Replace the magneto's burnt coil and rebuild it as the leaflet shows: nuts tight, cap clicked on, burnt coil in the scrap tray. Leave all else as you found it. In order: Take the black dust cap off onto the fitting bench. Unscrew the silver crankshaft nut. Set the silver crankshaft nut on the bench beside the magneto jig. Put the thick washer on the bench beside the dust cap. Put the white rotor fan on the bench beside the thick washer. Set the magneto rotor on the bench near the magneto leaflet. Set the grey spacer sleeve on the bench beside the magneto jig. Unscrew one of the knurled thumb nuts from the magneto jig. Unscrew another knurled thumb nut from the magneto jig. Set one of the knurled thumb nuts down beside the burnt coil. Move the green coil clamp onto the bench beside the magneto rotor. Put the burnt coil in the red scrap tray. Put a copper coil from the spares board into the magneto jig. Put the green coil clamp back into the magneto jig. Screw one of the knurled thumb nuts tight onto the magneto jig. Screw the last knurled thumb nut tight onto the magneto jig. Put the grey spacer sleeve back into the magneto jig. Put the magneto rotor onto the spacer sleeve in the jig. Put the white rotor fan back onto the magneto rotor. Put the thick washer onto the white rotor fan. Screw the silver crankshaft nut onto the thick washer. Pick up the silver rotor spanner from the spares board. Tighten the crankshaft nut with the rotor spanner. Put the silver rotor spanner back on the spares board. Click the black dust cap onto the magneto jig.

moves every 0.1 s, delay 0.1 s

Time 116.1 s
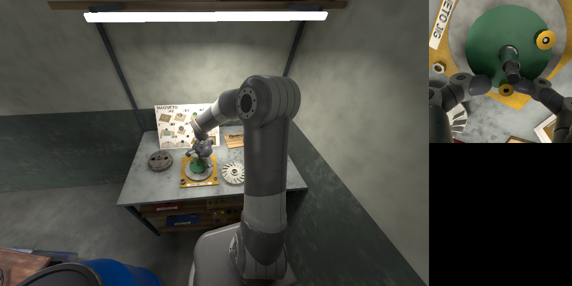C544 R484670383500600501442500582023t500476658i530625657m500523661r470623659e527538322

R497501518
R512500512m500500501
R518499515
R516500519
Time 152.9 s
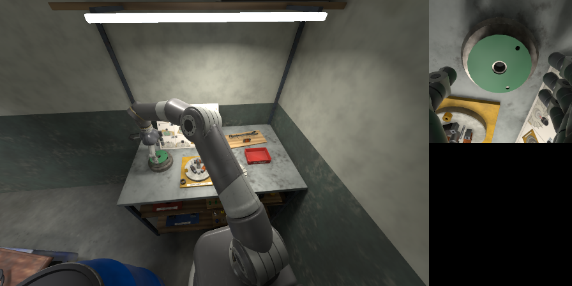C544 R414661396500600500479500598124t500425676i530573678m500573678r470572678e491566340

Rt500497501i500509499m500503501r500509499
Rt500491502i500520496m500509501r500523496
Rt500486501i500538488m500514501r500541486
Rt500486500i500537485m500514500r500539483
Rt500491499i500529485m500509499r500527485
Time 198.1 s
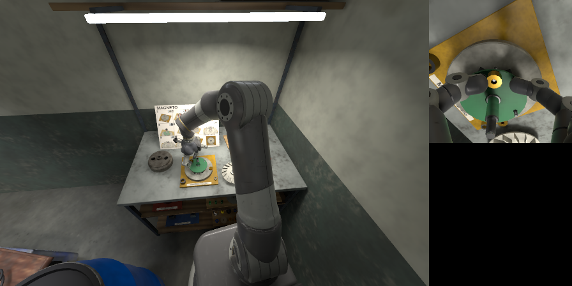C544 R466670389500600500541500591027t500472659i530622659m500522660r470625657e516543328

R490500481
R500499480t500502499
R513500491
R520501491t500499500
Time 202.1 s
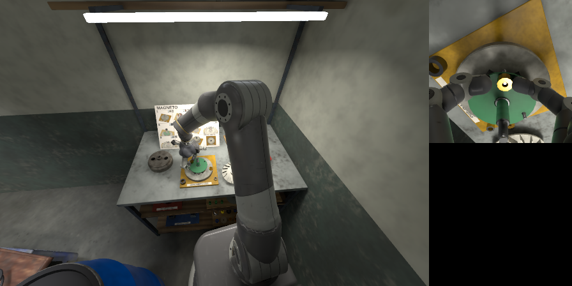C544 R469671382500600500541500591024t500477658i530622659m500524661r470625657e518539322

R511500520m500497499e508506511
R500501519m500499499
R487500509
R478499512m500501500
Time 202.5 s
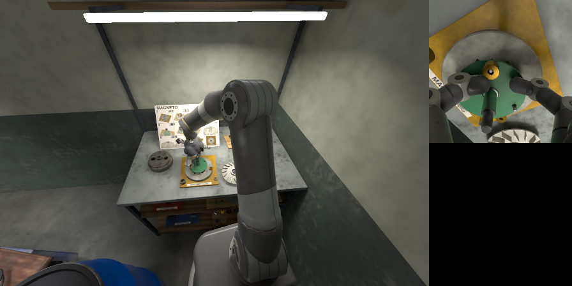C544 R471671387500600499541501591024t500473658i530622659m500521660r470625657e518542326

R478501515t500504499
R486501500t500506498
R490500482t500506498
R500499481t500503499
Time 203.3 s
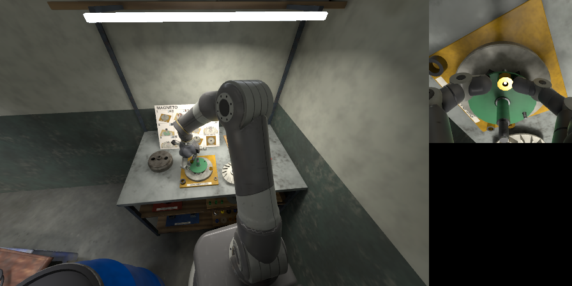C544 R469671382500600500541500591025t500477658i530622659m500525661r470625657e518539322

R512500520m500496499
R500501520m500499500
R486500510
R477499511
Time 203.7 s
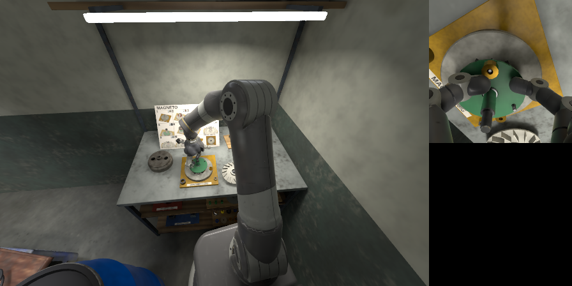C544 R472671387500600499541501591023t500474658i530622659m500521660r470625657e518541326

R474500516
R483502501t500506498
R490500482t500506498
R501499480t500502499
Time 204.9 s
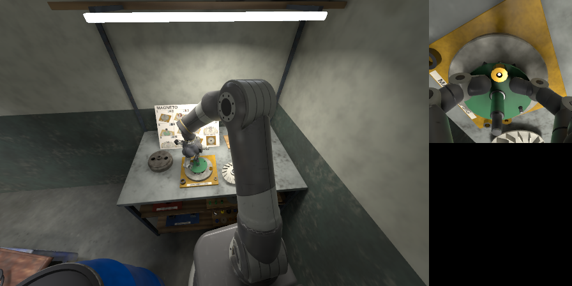C544 R469671385500600500541500591022t500476657i530622659m500521659r470625657e517541324

R498500502500462500500e510504508
R501500500500472500500
R500500500
R500500500500499500500
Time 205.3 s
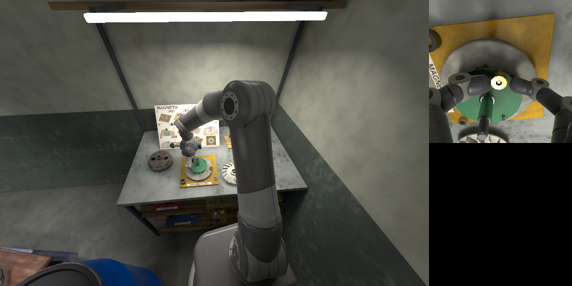C544 R468671385500600500503500600023t500476657i530622659m500522660r470625657e520542327

R500500500
Rt500504501i500502498m500495500
Rt500505501
Rt500505500m500495499
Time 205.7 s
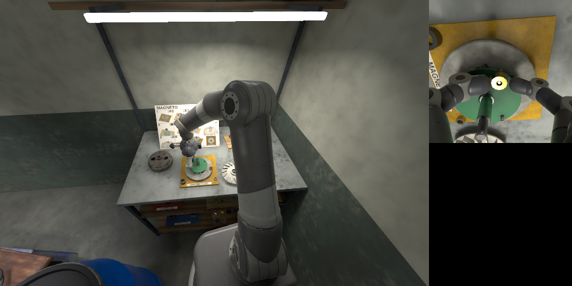C544 R468671386500600500503500600018t500477658i530622660m500519660r470625657e520542327

Rt500499500m500494500
Rt500505497i500501499m500491495r500497503
Rt500511493i500498501m500482489r500493506
R500500500500503500500t500517490i500494505m500476483
R500500500500518500500i500493506m500477485r500492506
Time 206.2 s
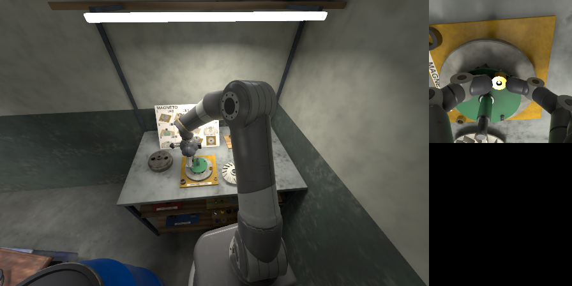C544 R468671386500600500503500600014t500478657i530618663m500516659r470621660e520542327

R500500500500535500500t500516492i500494504m500476486r500492506
R501500500500542500500i500495504r500492506
R501500500500542500500i500495503m500476485r500492505
R501500500500542500500i500494504r500492505
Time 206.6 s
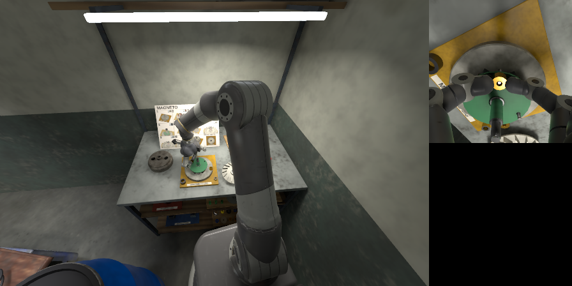C544 R468671385500600500553501585013t500479657i530611668m500516660r470612667e516541324

R501500500500543500500r500492505
R501500500501543500500i500495503r500492505e493498495
R501500500501539499500r500492505
R501500500500524500500
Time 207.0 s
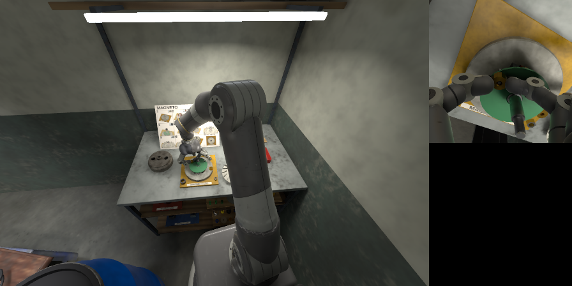C544 R468671385500600500594500535013t500479657i530604672m500516660r470603673e512540321

Ri500498501
hold
hold
Rt500508496m500487493
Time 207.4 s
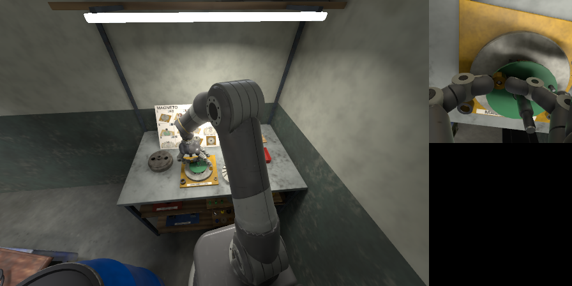C544 R468671385500600500598500522013t500479657i530602673m500516660r470598675e512540321

R500500501t500499500i500501500m500499500
R500499501t500498500m500501500
R500498500t500497500m500503500
R500492500t500496500i500499500m500504500
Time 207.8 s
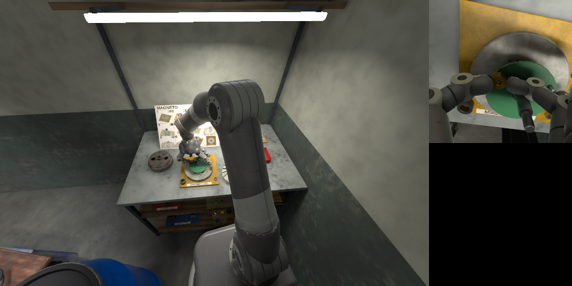C544 R468670385500600500598500522017t500477658i530604673m500517660r470598675e512540321

R500483500t500493501i500505496m500508500r500508496
R500469500t500495500i500511492r500514491
R502459499500498500500t500497500i500516488r500518488
R511461497500488499500i500515489
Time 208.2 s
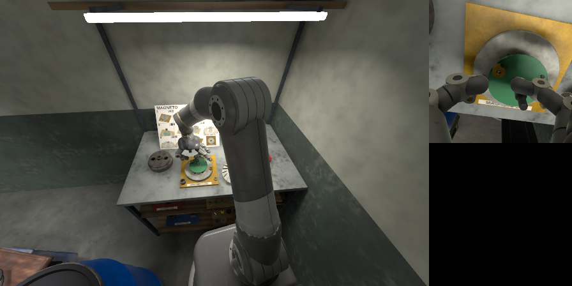C544 R468657385499600501597500523029t500472658i530612667m500524660r470610669e514536315

R521469495499477499500i500512491m500501500r500513490
R530484493499467500500r500509492
R534498491499461500500i500503497r500507494
R536504490499459499500i500501499
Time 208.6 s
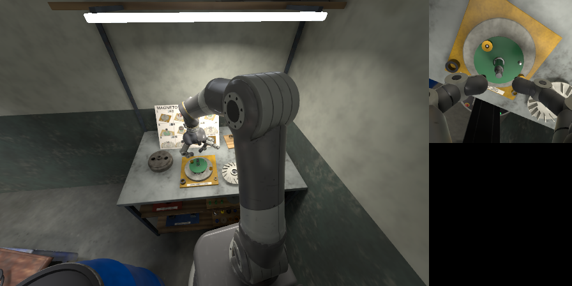C544 R480650382500600500576500565030t500472657i530624658m500525660r470623659e522531307

R536506490500460500500i500501499
R533515491500464500500
R527525492499470499500i500504496
R515531496499482499500i500503497
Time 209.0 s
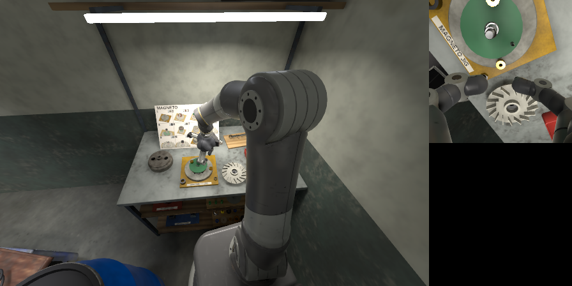C544 R494656378500600500530500595030t500472658i530623659m500525660r470625657e527530304

R505530499
R501520500i500504497
R500509500
Ri500502498
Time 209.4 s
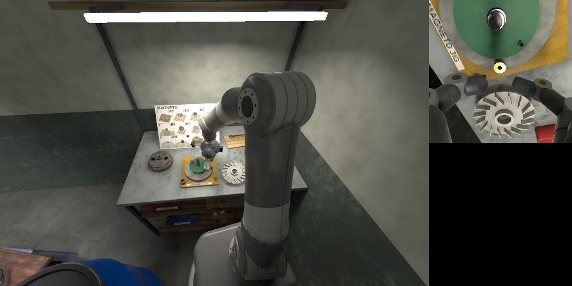C544 R496666378500600500525500597030t500472658i530624657m500525660r470625657e527532310

R500500500
hold
R500500500
R500501500
R500506500
R500513500
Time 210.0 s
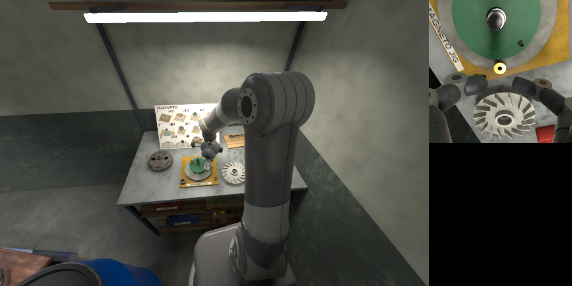C544 R496667378500600500526500597030t500472658i530625657m500525660r470625657e526532310

R500520500
R500524500
R500520500
R501513500
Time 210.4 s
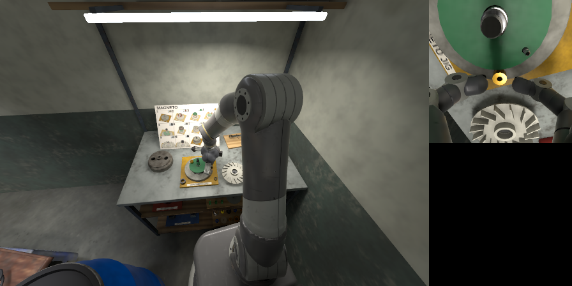C544 R496676378500600500525500597030t500472658i530625657m500525660r470625657e525535316

R501506500
R500502500
hold
hold
Rt500504500m500496500
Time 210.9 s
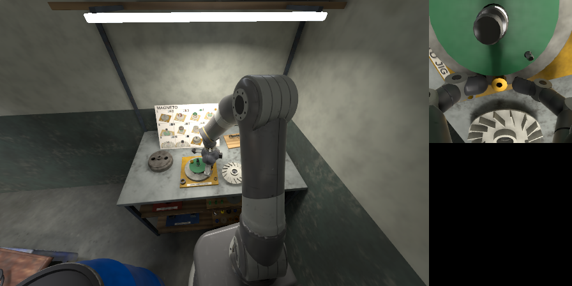C544 R496678378500600500526500597030t500472658i530625657m500525660r470625657e525536318

Rt500505500m500495500
Rm500495500
Rt500504500m500495500
Rm500495500
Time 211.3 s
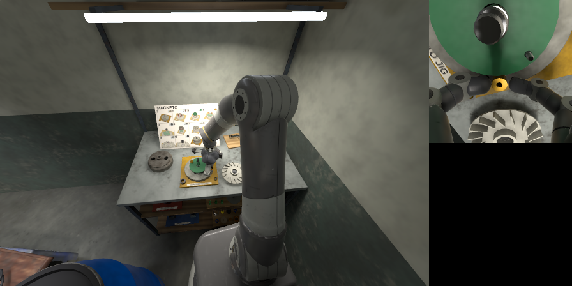C544 R496678378500600500526500597021t500476658i530625657m500520660r470625657e525536318

Rt500503500m500495500
Rt500499500m500498499
Rt500502498i500496504m500495497r500496503
Rt500504497i500493506m500491494r500493506
Rt500506496i500493506m500490494r500493506
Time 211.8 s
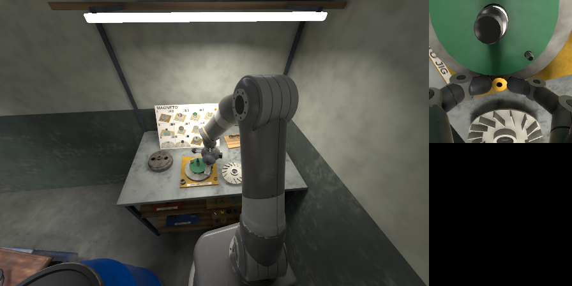C544 R496678378500600500526500597017t500477658i530623658m500518660r470623659e525536318

Rt500507497i500492506m500489495r500492506
R500497500i500492506m500490496r500492506
R500492500i500492506r500492506
R500481500i500492505r500492505
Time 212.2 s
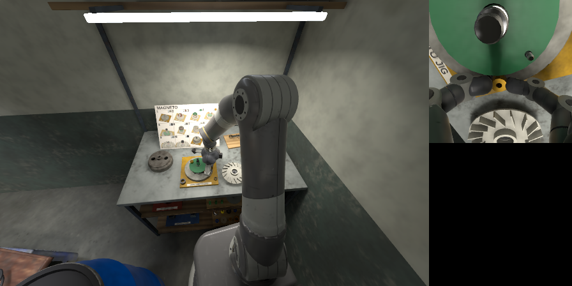C544 R496677378500600500526500597015t500478657i530614666m500517659r470613666e525535316

R500470501500498500500i500492505r500492505
R498465503500488500500i500492505r500492505
R494468505500476500500i500492505r500492505
R492481507499467500500e507499499
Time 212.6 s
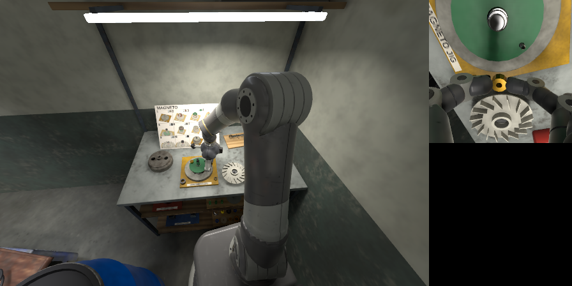C544 R496665379500600500518500598015t500478657i530606671m500517659r470605671e527532310

R491493509499461500500e507504509
R491499510500459500500e505506512
R490499509500459500500e504505512
R490499508500460500500e504506513
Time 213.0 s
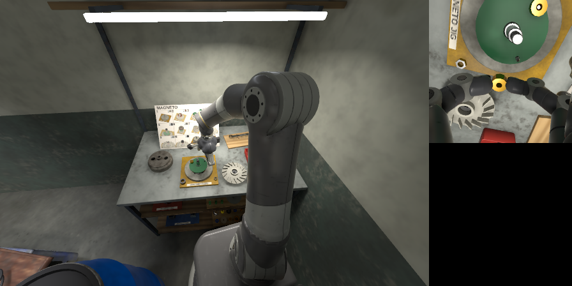C544 R491660382500600500454500589015t500478657i530600675m500517659r470600675e530533313

R490501509500460500500
R491507508500462500500
R492512508500467500500
R495516505500480500500
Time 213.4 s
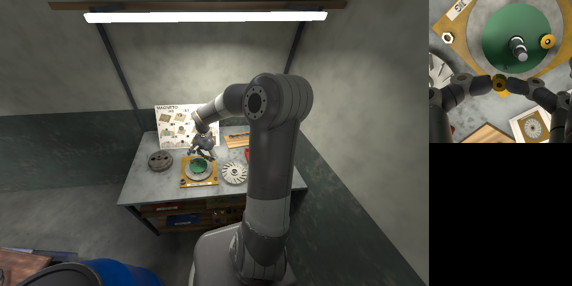C544 R487662386500600500412500547015t500478657i530600675m500517659r470599675e531537320

R498516501501492500500
R499510499
hold
hold
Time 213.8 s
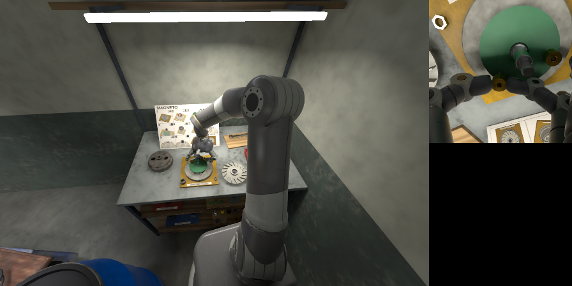C544 R486667387500600500406500535015t500478657i530600675m500517659r470599675e531538323

hold
R501503500
R501506500
R501506500
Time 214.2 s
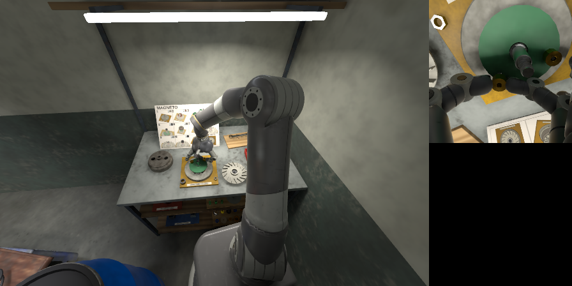C544 R486668387500600500407500536015t500478657i530600675m500517659r470599675e531539323

R500506500
R500504499
hold
R501500500
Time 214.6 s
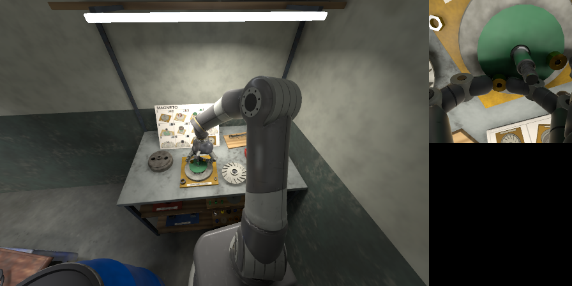C544 R486670387500600500407500536015t500478657i530600675m500517659r470599675e531539324

Rt500505498m500491496
Rt500503499m500495498r500499500
hold
R501500500500508500500m500493497
R500500500500524500500r500498501
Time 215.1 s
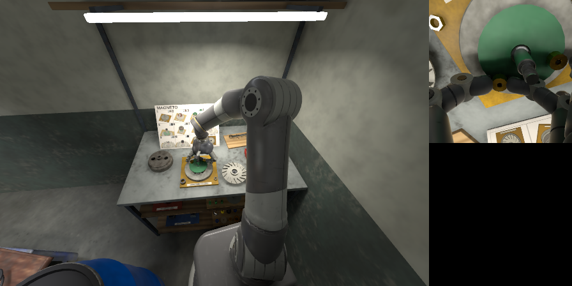C544 R486670387500600500408500540016t500478657i530600675m500518660r470598675e531539324

R500500500500535500500t500504498m500491496r500497501
R501500500500538500500t500505498m500490496
R500500500500530500500t500506498m500489495
R500500500500514501500r500499500
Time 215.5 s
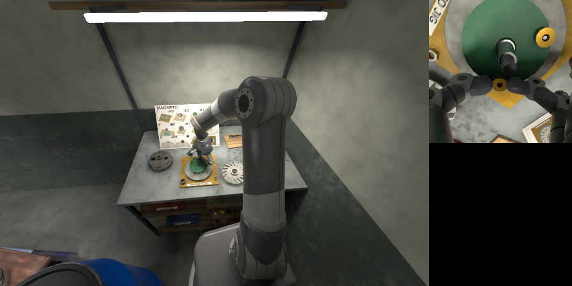C544 R486670387500600500440500580015t500478657i530600675m500517660r470595676e527538322

Rm500489495
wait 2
Rt500503499m500494498
R502500501t500500499m500499500
R506500505t500498500m500501500
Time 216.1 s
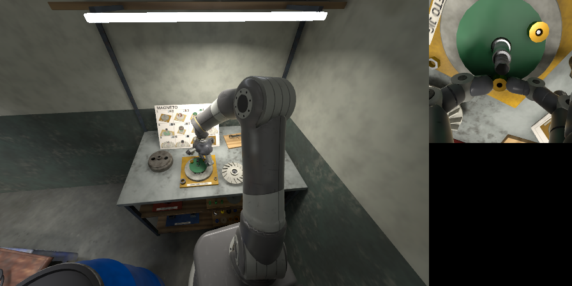C544 R486670387500600500442500582016t500478657i530600675m500517660r470594676e527538322

R510501510t500497500m500503500
R505501514
R497500512t500499500i500507496m500504500r500509496
R490500501i500514491r500519490
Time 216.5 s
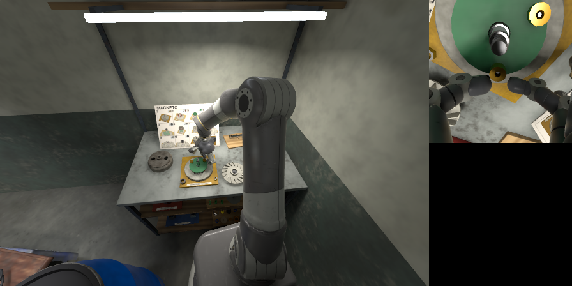C544 R488670392499600500442500582021t500476657i530600675m500520660r470594676e528540325

R487499490i500514491r500519489
R480499488t500502500i500511492
R477500490
R491500486t500507498
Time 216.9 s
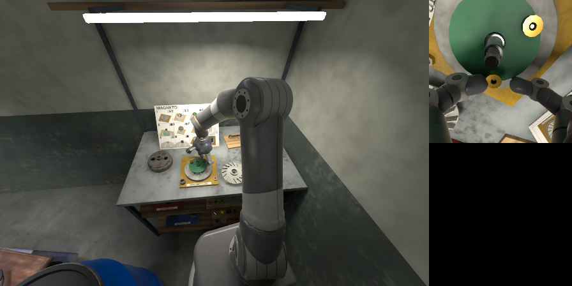C544 R483670388499600500442500582028t500470659i530614665m500522660r470614666e525539324

R510500481500500499500t500507498
R517499491t500503499i500503498r500503498
R515500507t500501500i500506496r500506495
R518501513t500499500r500507495
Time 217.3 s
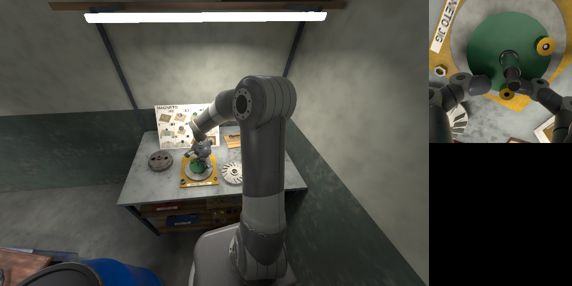C544 R486670384500600501442500581024t500477657i530617663m500524661r470616664e527537321

R520500510i500503497m500497499
R506499514i500501499m500495498e506506510
R488500520
R483501509i500502498m500499500r500501499
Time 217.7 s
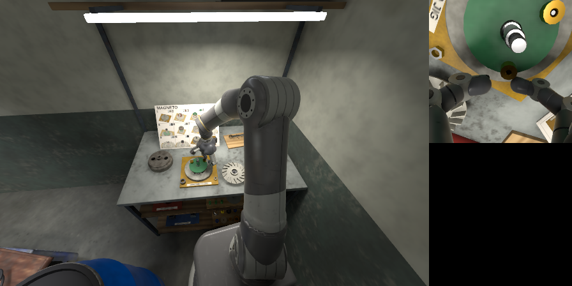C544 R490670390500600500442500582022t500476657i530622660m500522660r470622659e528540325

R484500492i500502498r500502498
R479499486m500501501
R474500487t500503500
R490500486
